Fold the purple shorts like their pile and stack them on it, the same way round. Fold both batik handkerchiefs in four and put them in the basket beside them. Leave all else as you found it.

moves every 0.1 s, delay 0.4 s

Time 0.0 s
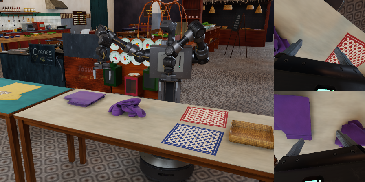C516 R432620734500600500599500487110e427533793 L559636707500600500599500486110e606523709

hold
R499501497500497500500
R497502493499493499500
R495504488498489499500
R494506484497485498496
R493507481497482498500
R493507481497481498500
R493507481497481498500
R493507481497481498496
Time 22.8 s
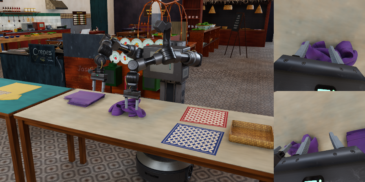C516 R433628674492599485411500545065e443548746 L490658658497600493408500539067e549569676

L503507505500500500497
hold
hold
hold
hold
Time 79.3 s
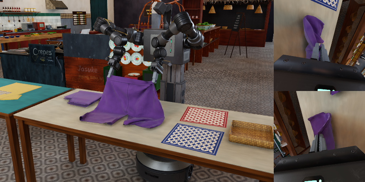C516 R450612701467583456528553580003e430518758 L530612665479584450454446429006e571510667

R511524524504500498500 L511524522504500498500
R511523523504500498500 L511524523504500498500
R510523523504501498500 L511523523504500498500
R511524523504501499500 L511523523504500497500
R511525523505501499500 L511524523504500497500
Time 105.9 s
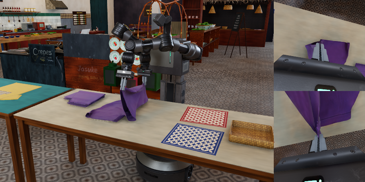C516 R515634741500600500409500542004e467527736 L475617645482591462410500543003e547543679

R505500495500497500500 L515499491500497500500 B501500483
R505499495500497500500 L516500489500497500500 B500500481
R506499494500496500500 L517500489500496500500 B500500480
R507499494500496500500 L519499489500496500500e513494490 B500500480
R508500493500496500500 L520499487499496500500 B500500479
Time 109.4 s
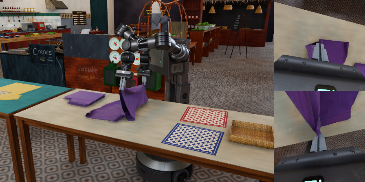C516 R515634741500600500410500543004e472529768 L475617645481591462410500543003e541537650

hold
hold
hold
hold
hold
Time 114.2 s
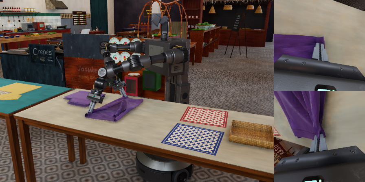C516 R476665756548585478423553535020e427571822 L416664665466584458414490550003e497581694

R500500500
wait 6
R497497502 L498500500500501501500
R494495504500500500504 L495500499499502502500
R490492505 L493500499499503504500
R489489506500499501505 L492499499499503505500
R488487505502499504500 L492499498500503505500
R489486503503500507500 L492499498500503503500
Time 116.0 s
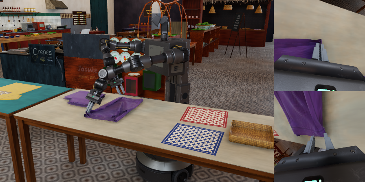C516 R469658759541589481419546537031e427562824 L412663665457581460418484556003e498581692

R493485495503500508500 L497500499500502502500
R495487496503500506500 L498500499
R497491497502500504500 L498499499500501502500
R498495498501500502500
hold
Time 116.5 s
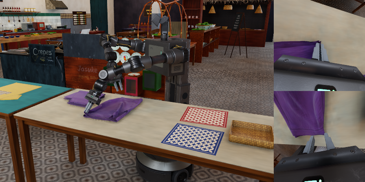C516 R464650758527595487413530539034e430551818 L409663664453579461421481558003e498582690

hold
L500500500
hold
L500500500500500500523
hold
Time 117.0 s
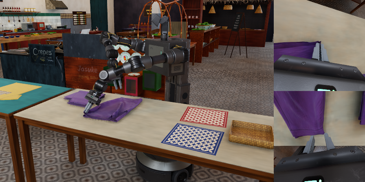C516 R463647757523597489412526540034e431547816 L409663664451578461422480559003e499582689

hold
hold
hold
hold
hold
hold
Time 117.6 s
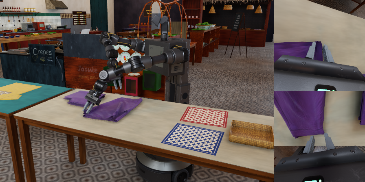C516 R463647757523597489412526540034e431548816 L409663664451578461422480559026e499582689

hold
hold
L500500500
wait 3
R503497499501504501503 L500495501501499499500
R505494498501509501505e503492496 L500489503501499498503
R508490498501514502500e504489496 L501482504501498497500
R509489498502517503500e504490495 L503480505502497496505
R510489497502518503500e504492494 L505481506503496496500
R509491496502519502500e505492492 L506482506504496496500
R509492496502520501500 L509484507504495496500
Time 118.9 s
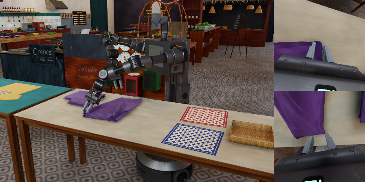C516 R464646756521597488416524548039e432545815 L409660664453580462421481558029e498579691

R508493497503519501503 L513484507504495496503
R508493497503519501500 L517484508504495496500
R508493497502519501504 L520484507504494496500
R508494497502520501500 L523486508504494496500e506486486
R508494497502519501500 L525487509504494496503
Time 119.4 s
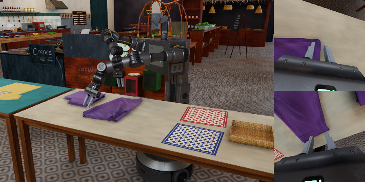C516 R469641755513598486435519574039e434541811 L412651668461585463415483551034e497572692

R507495497503519501500 L527487508504494495500
R507495497503519501500 L529488508504494495500
R508496497502519501500 L530490509505495495500
R508496498502520501503 L531490509505495496503e511485483
R507496498503519501500e510492487 L531492509504494496500e510480488
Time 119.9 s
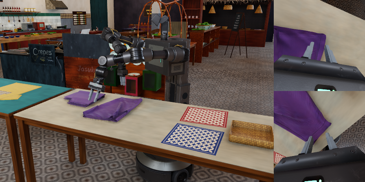C516 R472638753507599487464515592043e438538805 L423644672471589466410486541037e501563684

R507497498503519501500e511492486 L531493510504494496500e508477491
R507497498502519500500e508494489 L531494511505493496500e509476493
R508497499501519499500 L531495512506492497500e511476492
R508497498500520498500 L531496512507491498500e512477491
R508498498500519498500 L533497512508490498503e514481488
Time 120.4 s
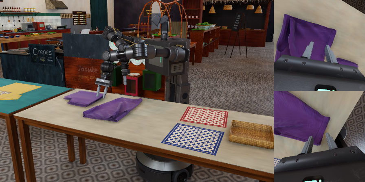C516 R476636752501600490497510599046e442534798 L439638677480593470405490531040e506554677

R508498498500519498500 L534497512508490498500e515490484
R508498498501519498500 L536496513508490498503e517494481
R508498498501519498500 L537496514507490498500e517490484
R508498498500520498503 L538497514507490498500e518488485
R508498498500519497500 L538497515507490498500e519492483
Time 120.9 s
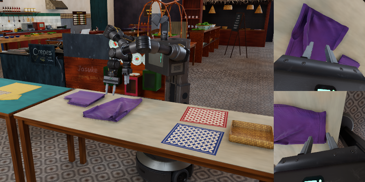C516 R480634751500600491532508595046e445533795 L455636683488597479402491515043e513544671

R507498499500519497500 L540497516508490498500e520496481
R507499498500519498500 L541497515508490498500
R508499498500519498500 L543498515508490498503
R508499498500519498500 L544498516507490498500
R507499499500519498500 L544498517507491498504
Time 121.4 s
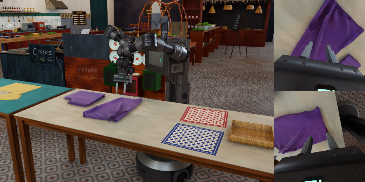C516 R484633750501600492562505578049e446533793 L474634691493599489400493496045e523540662

R507499499501519498500 L544499517507491499500e522501483
R507499499501518498500 L542500516507491499500e521500485
R506500499500514498500 L535499513506492498500
R504500500500510498500 L525499509504495498500
R501500500500505499500 L512500506502498499500
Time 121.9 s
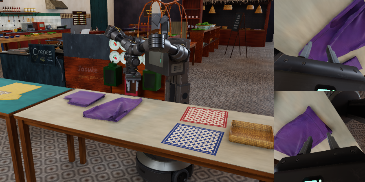C516 R488633749502600492585503552049e447534791 L496633699496600501403497478049e534541652

L503500503501499500500
hold
hold
hold
B500500498
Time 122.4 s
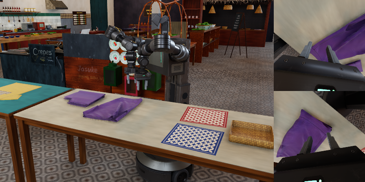C516 R490633749503600492594500535049e447534790 L510633704497600508405500468049e539541649

B500500492
B500500482
B500500473
B500500464
B500500456
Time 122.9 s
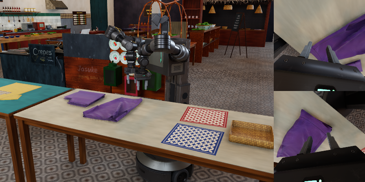C516 R490633749503600492594500535049e447534791 L509633704497600508405500468049e538541649

R500500501 B500500449
L500500501 B500500443
R500500501 L500500501 B500500436
B500500431
B500500426
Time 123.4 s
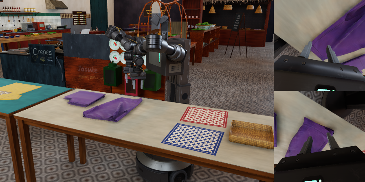C516 R485633759502600492597500523049e448534808 L498633712498600509402500481049e518541655

L500500501 B500500422
R501500501500501500500 B500500419
L500500501500501500500 B500500419
B500500419
R500499500 B500500419
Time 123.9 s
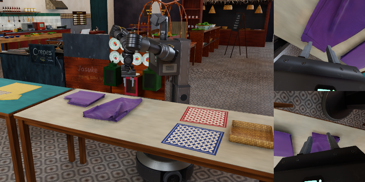C516 R479633782500600491600500497049e457534840 L480633733500600509400500506049e484541673

B500500419
B500500423
B500500427
B500500432
B500500437
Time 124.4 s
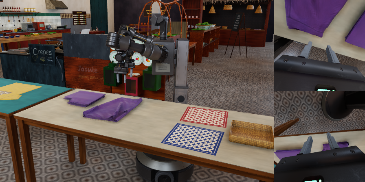C516 R481633809497600492594500466049e477534871 L467633762503600508407500537049e452541704

B500500443
R500500499 L500499499 B500500448
B500500457
R500500499 L500500499 B500500466
L500500499500499500500 B500500475
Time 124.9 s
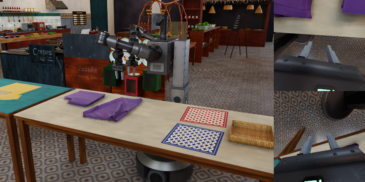C516 R488633831495600493582500443049e500534891 L463633790505600507420500560049e433541737

R500500498500499500500 L500500498 B500500482
B500500491
L500500499 B504500498
B512500501
B522500501
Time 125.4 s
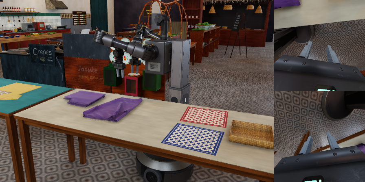C516 R495633842494600494573500432049e512534899 L463633804506600506429500570049e428541753

R497501502 B533500500
B542500500
B550500500
B557500500
B562500500
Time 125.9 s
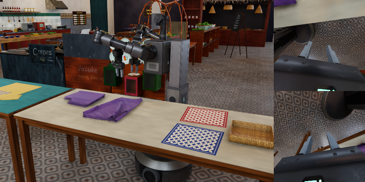C516 R490633845494600494573500432049e505534904 L458633808506600506429499571049e420541758

B565500500
B567500500
B566500499
B563500499
B560500500
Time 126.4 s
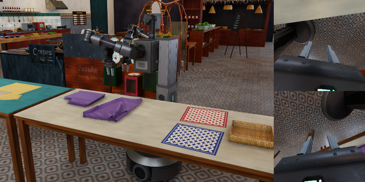C516 R465633862494600494573500432049e479534921 L433633825506600506429500571049e394541776

B555500500
B547500500
B539500500
B530500500
B519500500
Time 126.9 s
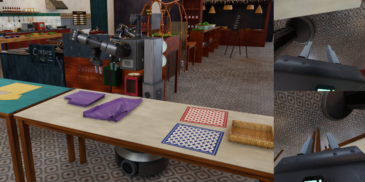C516 R435633882494600494573500432049e451534940 L404633844506600506429500571049e366541794

B508500500
B501500502
B499500507
B500500514
B500500521
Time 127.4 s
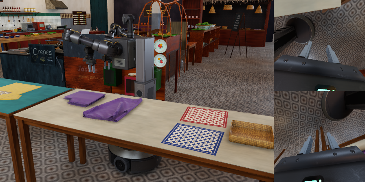C516 R421633891494600493573500432049e440534948 L390633854506600506429500571049e354541802

L498501500 B500500526
R499500499 B500500531
B500500537
B500500542
L500500499 B500500548
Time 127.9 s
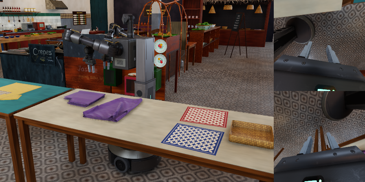C516 R419633887494600493576500435049e434534944 L390633848506600506426500567049e357541794

B500500552
R500500499 L500500499 B500500556
B500500561
B500500566
B500500568
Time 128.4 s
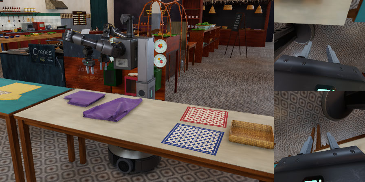C516 R413633875496600492585500448049e417534933 L389633832505600507416500555049e366541771

B500500571
B500500575
B500500578
B500500581
L501500499 B500500582
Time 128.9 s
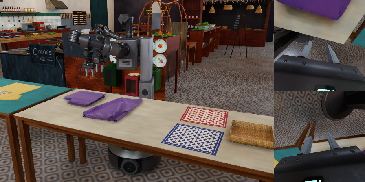C516 R407633854498600492595500470049e397534910 L395633807503600508406500533049e387541742

B500500583
B500500584
B500500585
B500500586
B500500587
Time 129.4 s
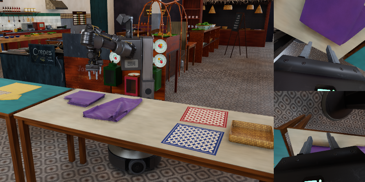C516 R407633827500600491600500500049e380534877 L409633778500600509400500504049e422541714

B500500585
B500500584
B500500583
B500500580
B500500578
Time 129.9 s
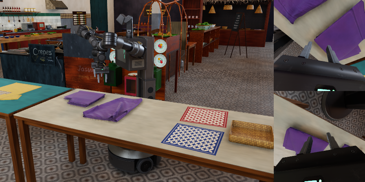C516 R415633800503600492595500532049e374534839 L433633754497600508404500471049e466541697

B500500576
B500500573
B500500568
B500500566
B500500562
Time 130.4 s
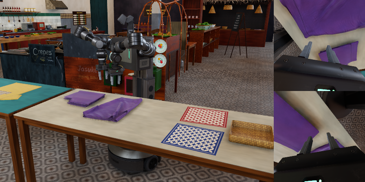C516 R431633777505600493581500559049e380534802 L462633739495600507417500444049e510541695

B500500557
B500500553
B500500548
B500500544
L499500500 B500500538
